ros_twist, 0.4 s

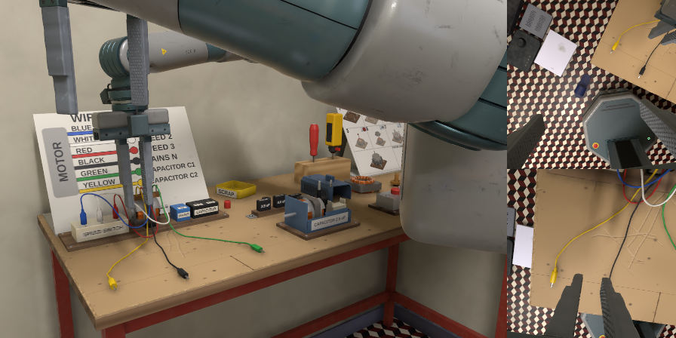R 600 -33 934, -7 4 -100, -55 -84 1, 25. L 500 148 1133, 0 0 -100, 0 -100 0, 128. Base. Camera 100 611 1174, 37 -90 -22, -92 -38 0

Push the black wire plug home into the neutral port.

right_twist: {linear: {x: -0.098, y: 0.008, z: -0.043}, angular: {x: 0.39, y: 0.58, z: 0.00}}
right_gripper: {position: 0.025}
left_twist: {linear: {x: 0.000, y: 0.000, z: 0.000}, angular: {x: 0.00, y: 0.00, z: 0.00}}
left_gripper: {position: 0.128}
cmd_vel: {linear: {x: 0.000, y: 0.000}, angular: {z: 0.000}}
